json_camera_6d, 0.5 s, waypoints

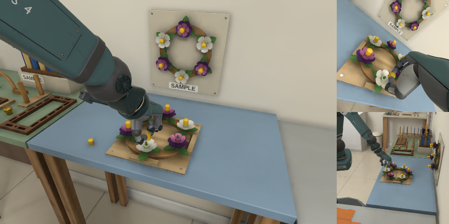R -49 69 538, -2 85 53, 57 -42 70, 4, tips 18 33 106, 18 60 108, 6 44 64. Base. Camera 407, 2 -85 -52
{"arm": {"position": [-0.049, 0.069, 0.538], "rotation": [-0.821, -0.310, 0.478, 0.570, -0.424, 0.704], "gripper": 0.004, "thumb": [0.018, 0.033, 0.106], "index": [0.018, 0.060, 0.108], "middle": [0.006, 0.044, 0.064]}, "base": [0.000, 0.000, 0.000]}

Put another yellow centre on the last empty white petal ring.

{"arm": {"position": [-0.055, 0.081, 0.548], "rotation": [-0.829, -0.304, 0.470, 0.559, -0.429, 0.710], "gripper": 0.000, "thumb": [0.018, 0.035, 0.105], "index": [0.019, 0.057, 0.106], "middle": [0.006, 0.045, 0.064]}, "base": [0.000, 0.000, 0.000]}
